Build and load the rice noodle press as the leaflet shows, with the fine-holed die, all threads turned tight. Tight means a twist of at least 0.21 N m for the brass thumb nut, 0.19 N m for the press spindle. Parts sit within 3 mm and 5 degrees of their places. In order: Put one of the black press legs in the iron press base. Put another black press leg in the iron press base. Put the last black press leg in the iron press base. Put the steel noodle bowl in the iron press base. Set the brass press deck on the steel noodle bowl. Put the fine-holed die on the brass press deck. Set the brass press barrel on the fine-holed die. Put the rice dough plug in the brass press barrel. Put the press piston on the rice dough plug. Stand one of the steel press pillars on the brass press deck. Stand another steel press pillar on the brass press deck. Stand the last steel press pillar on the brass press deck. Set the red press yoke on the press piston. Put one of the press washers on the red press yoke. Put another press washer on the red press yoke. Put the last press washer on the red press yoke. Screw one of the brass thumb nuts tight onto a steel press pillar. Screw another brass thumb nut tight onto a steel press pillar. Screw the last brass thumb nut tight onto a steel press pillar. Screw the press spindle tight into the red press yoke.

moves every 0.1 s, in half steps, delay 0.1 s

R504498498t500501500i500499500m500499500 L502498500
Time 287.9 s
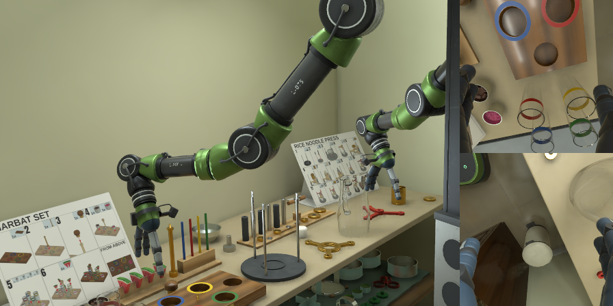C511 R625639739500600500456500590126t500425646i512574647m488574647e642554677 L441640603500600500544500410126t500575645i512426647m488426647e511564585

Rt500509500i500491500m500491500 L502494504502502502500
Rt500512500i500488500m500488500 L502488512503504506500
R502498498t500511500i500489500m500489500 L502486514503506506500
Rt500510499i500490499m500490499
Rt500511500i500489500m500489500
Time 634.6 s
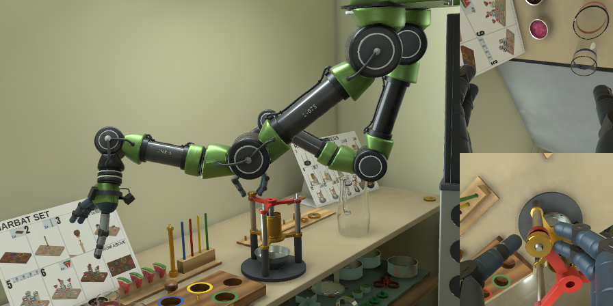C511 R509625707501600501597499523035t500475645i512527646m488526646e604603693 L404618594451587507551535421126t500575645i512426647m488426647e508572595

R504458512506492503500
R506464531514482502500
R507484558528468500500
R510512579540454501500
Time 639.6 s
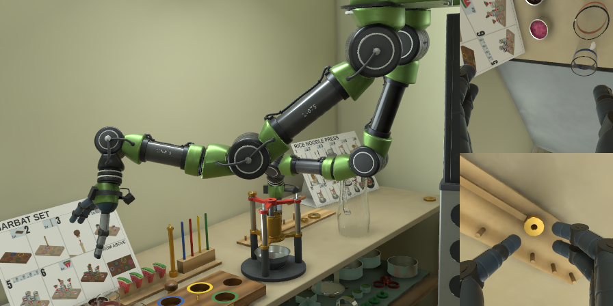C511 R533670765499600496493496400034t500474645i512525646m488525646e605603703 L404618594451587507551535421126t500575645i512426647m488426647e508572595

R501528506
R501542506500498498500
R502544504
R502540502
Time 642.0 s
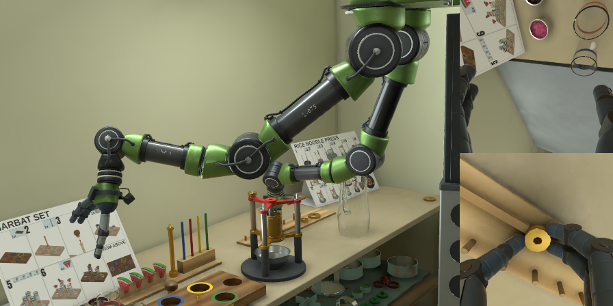C511 R533680766500600497494497400022t500480645i512519646m488518646e603602705 L404618594451587507551535421126t500575645i512426647m488426647e508572595

hold
R502486500
R502470498
R501442494500496500500
R500420488500492500500
R498394468500484500500
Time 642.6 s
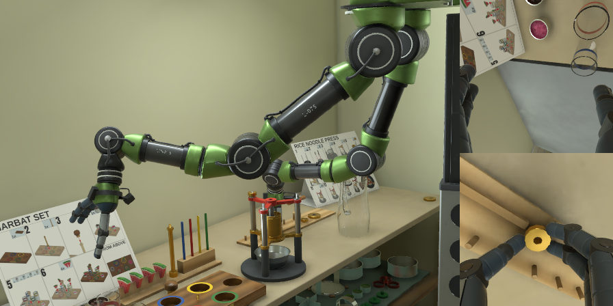C511 R533676766500600497494497400021t500480645i512519646m488518646e604602704 L404618594452587507551535421126t500575645i512426647m488426647e508572595

R493378446500478500500
R490370419500472500500
R485372397500466500500
R482380377498464500500
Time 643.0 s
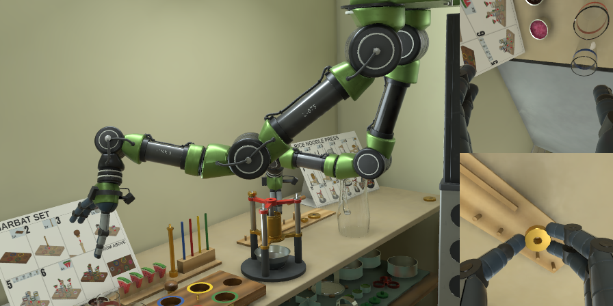C511 R532658759500600497505497400021t500480645i512519646m488518646e608604700 L404617594451587507551535421126t500575645i512426647m488426647e508572595

R481388365498462500500
R480398357498462498500
R479404353498460498500
R479410351498460498500
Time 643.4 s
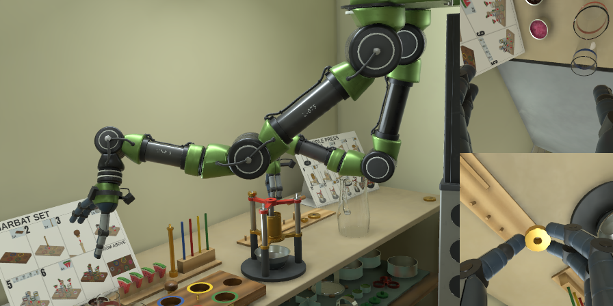C511 R528639738501600497525497403021t500480645i512519646m488518646e611605694 L404617594452587507551535421126t500575645i512426647m488426647e508572595

R478414348498460500500
R476418346498460500500
R476422344498458500500
R476424342498458500500
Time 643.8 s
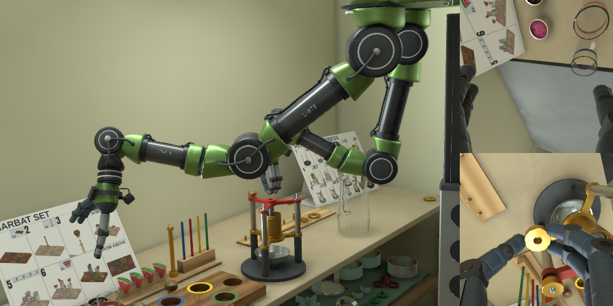C511 R524625714501600498546497411021t500480645i512519646m488518646e610605690 L404618594452587507551535421126t500575645i512426647m488426647e508572595

R475428340498456500500
R475436340498456500500
R476448344498456500500
R480474361498456500500
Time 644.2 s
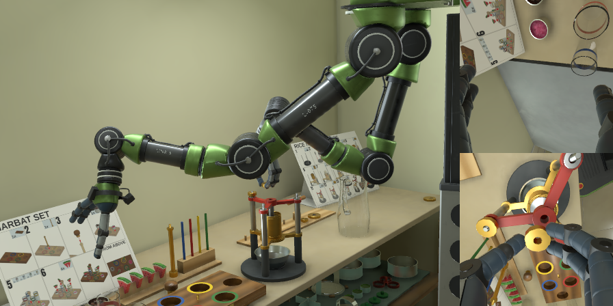C511 R520613688502600498566497425021t500480645i512519646m488518646e603603685 L404618594452587507551535421126t500575645i512426647m488426647e508572595

R486500387498460498500
R491524427498470498500
R495534462498482500500
R500528486
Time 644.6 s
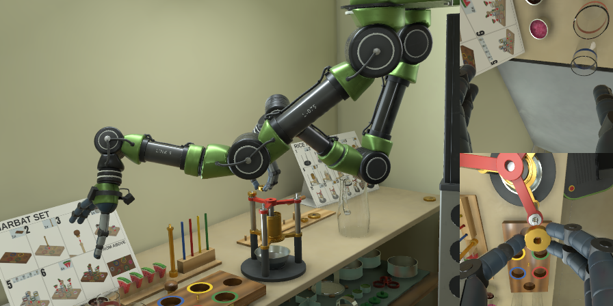C511 R517611668503600499581497442021t500480645i512519646m488518646e599602679 L404618594452587508551535422126t500575645i512426647m488426647e508572595

Rt500506498i500495499
Rt500504499i500496499m500496499
hold
hold
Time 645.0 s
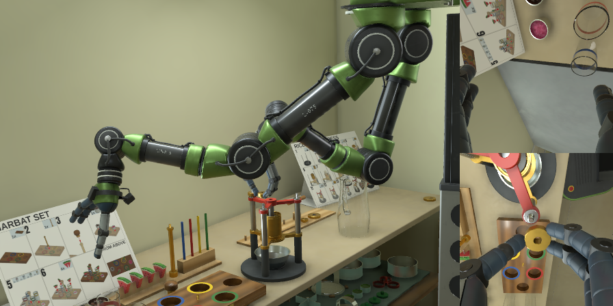C511 R517615666503600498583497444022t500480645i512519646m488518646e601602679 L404618594452587507551535421126t500575645i512426647m488426647e508572595

R502500502
R503504506
R503508508
R504510512
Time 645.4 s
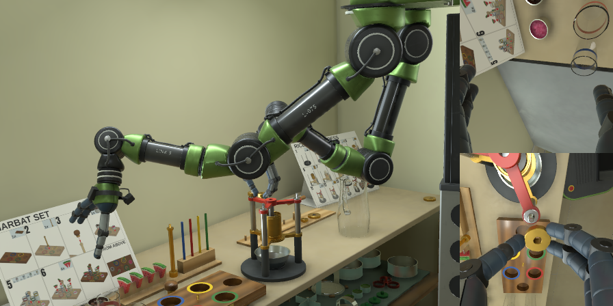C511 R516615666503600498583497444022t500480645i512519646m488518646e601602679 L404618594452587508551535421126t500575645i512426647m488426647e508572595

R504510512
R504510512
R504510512
R504510512
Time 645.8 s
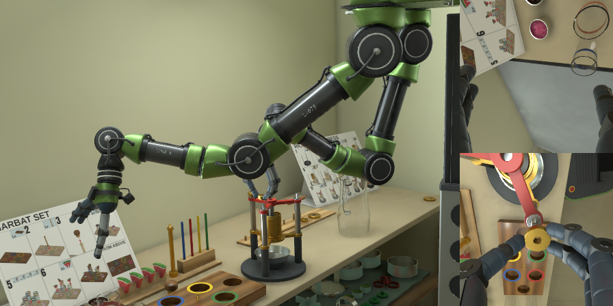C511 R517617668503600498583497444022t500480645i512519646m488518646e602603680 L404618594451587508551535421126t500575645i512426647m488426647e508572595

R503510510
R503512506
R502512504
R504514501
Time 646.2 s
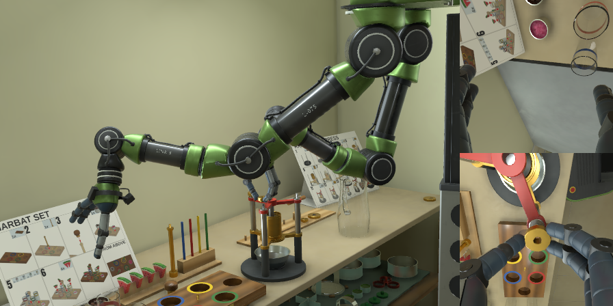C511 R517619669503600498583497444022t500480645i512519646m488518646e604603681 L404618594452587508551535421126t500575645i512426647m488426647e508572595

R504512501
R502512500
R502512500
R502512502
